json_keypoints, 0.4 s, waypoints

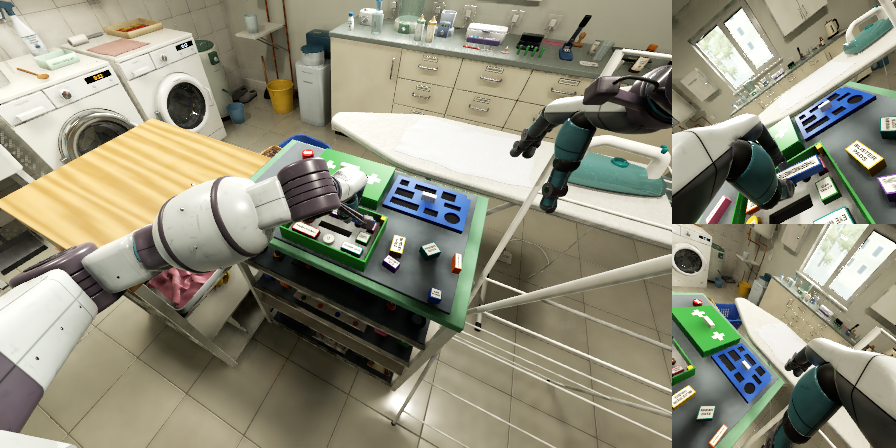R 606 -282 277, 0 0 -100, 100 0 0, 119, tips 21 -14 152, 30 130 154, 6 130 155. L 637 38 97, 20 -2 -98, -94 27 -20, 4, tips 21 -40 153, 24 -73 155, 9 -56 79. Camera 194 11 574, 64 9 -77, 14 -99 0
{"right": {"points": [605.6, -281.9, 397.1, 536.4, -281.7, 277.0, 675.4, -281.6, 277.3], "thumb": [21.3, -13.6, 151.9], "index": [30.0, 129.6, 153.6], "middle": [5.7, 130.2, 154.5]}, "left": {"points": [613.4, 41.1, 214.2, 625.7, 41.7, 94.2, 648.4, 35.2, 98.9], "thumb": [21.3, -39.9, 153.0], "index": [24.1, -73.0, 154.9], "middle": [8.6, -55.6, 79.2]}}

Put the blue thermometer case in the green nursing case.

{"right": {"points": [605.7, -282.1, 396.7, 536.3, -282.2, 276.6, 675.3, -282.2, 276.8]}, "left": {"points": [604.7, 97.5, 193.1, 623.9, 96.8, 74.2, 643.0, 91.6, 79.1], "thumb": [22.5, -50.6, 150.3], "index": [26.0, -62.4, 151.4], "middle": [8.5, -55.7, 79.0]}}
